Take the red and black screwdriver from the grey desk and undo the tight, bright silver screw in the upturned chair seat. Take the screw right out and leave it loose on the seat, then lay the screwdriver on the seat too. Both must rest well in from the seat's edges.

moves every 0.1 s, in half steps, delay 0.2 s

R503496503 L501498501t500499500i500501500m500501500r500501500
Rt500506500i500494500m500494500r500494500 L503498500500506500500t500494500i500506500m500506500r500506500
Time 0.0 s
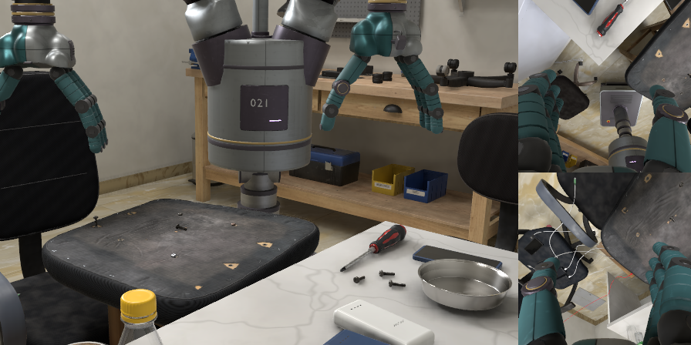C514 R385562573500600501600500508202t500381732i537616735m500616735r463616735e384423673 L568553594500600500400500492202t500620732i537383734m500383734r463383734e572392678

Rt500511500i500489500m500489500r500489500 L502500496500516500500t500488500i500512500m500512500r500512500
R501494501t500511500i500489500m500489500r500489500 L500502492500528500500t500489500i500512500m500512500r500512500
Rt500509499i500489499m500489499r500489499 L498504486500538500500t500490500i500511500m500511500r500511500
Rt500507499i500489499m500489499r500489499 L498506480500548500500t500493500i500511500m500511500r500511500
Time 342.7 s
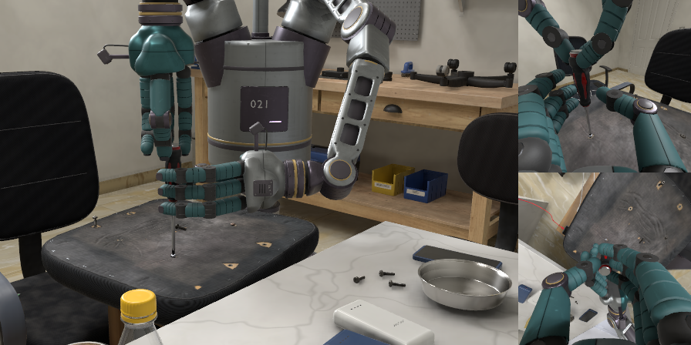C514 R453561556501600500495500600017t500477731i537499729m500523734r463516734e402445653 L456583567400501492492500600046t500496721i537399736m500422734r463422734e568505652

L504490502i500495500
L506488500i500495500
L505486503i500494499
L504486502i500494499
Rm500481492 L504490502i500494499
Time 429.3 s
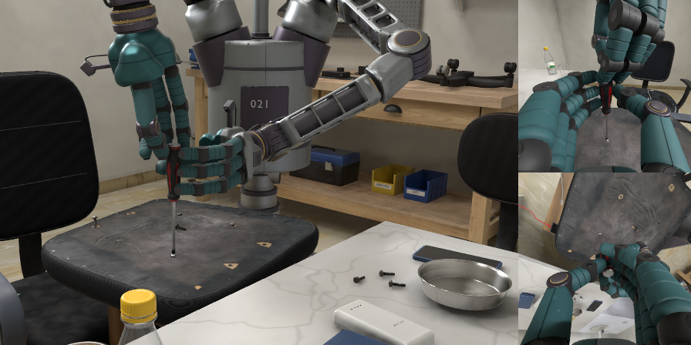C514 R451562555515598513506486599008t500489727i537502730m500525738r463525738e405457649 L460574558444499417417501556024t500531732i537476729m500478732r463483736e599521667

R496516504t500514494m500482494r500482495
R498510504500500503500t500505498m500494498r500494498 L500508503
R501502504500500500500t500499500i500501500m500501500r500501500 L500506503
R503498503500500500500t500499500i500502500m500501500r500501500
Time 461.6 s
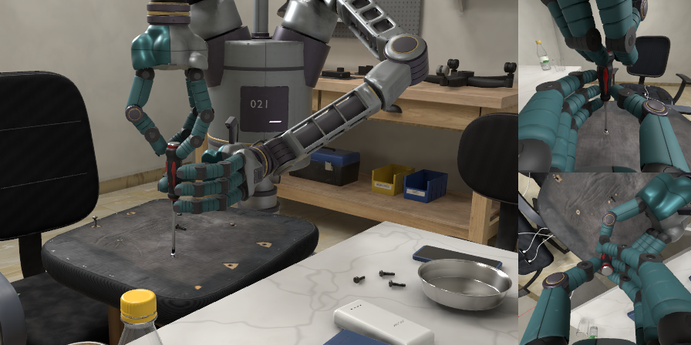C514 R455561560500600500592500539022t500479731i537508732m500529735r463519734e414427654 L459584558440501420420500560018t500526732i537474734m500479735r463485735e597525668

R495500491500404500500
R498500491500404500500
R500500492499404499500e486542491
R499500490499410499500
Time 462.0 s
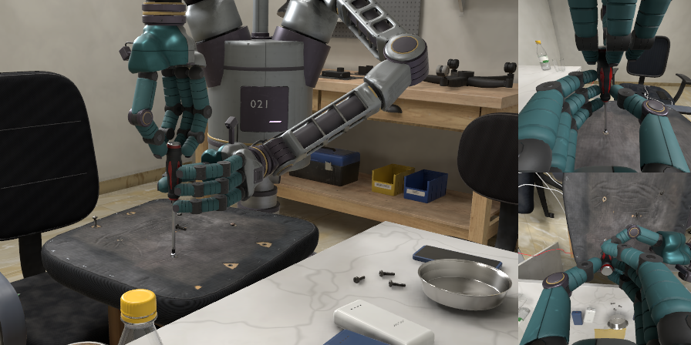C514 R453561558500600500542500591022t500479731i537508732m500529735r463519734e411433653 L459584558440501420420500560018t500526732i537474734m500479735r463485735e597525668

R500500494499442501500
R503500500499478501500
Rt500507497m500490496
hold
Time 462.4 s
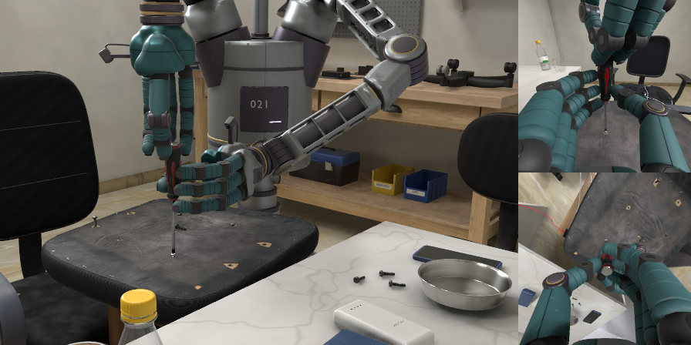C514 R453561556500600500499500600022t500479731i537508732m500529735r463519734e409437652 L459584558440501420420500560019t500526732i537474734m500480735r463485735e597525668

Rt500506498m500492498r500496499
R501498501500504500500t500502499m500497499r500498499
R501498504500512500500t500499500i500501500m500501500r500501500
R501496510500542500500m500501500r500501500
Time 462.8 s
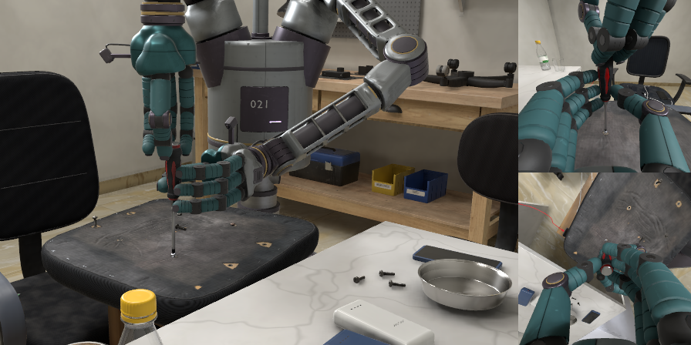C514 R453561556500600500500500600022t500478731i537508732m500529735r463519734e409436652 L459584558440501420420500560019t500526732i537474734m500480735r463485735e597525668

R501494516500574500500t500498500i500503500m500502500r500502500
R502492517500592500500t500498500i500503500m500502500r500502500e510484502
R505492514500594500500t500495500i500507501m500505500r500506500e514484501
R508494515500594500500t500491501i500517502m500508500r500509500e521484497
